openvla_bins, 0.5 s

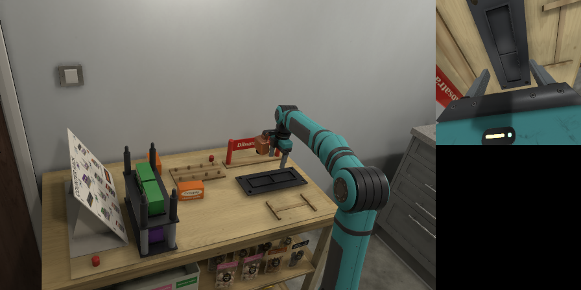R 262 66 1540, -10 85 52, 38 52 -76, 84. Camera 985, 10 -84 -53

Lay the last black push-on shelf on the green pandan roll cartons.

123 170 154 128 128 128 195
